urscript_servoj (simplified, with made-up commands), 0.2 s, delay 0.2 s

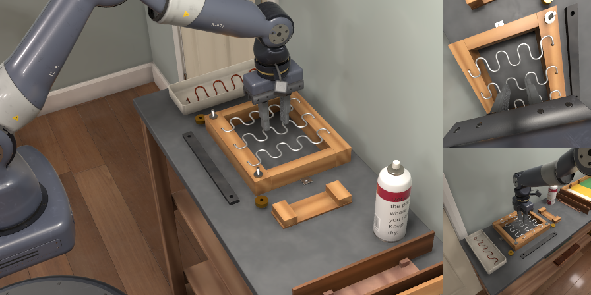R joints 6 51 65 0 63 -94, 614 -58 69, 1 0 -100, -100 3 -1, 33. Torso joints 358. Camera 44 -1121 985, 30 72 -63, 90 -44 -7
servoj([0.1039, 0.8985, 1.1313, -0.0007, 1.1015, -1.6416])
rq_move(178)
set_torso([0.358])

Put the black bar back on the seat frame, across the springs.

servoj([0.1165, 0.7060, 1.4912, -0.0006, 0.9360, -1.6540])
